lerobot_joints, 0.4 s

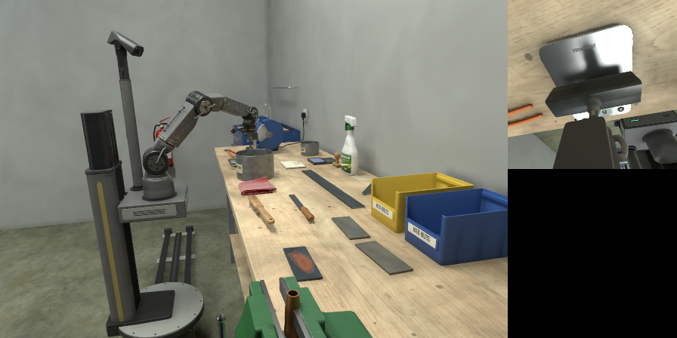R joints -10 37 31 76 -19 72 40, 540 276 83, -1 0 -100, 3 -100 0, 0. Torso joints 422. Base. Camera 300 -1544 425, 13 96 -24, 99 -15 -4
{"j1.pos": -10.0, "j2.pos": 37.1, "j3.pos": 31.0, "j4.pos": 76.1, "j5.pos": -19.1, "j6.pos": 72.3, "j7.pos": 40.2, "grip.pos": 0, "t1.pos": 422.4, "forward.pos": 0.0, "left.pos": 0.0, "turn_left.pos": 0.0}

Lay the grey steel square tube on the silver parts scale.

{"j1.pos": -10.1, "j2.pos": 37.9, "j3.pos": 30.5, "j4.pos": 78.2, "j5.pos": -19.5, "j6.pos": 69.4, "j7.pos": 40.6, "grip.pos": 0, "t1.pos": 422.6, "forward.pos": -0.1, "left.pos": -0.2, "turn_left.pos": 0.0}
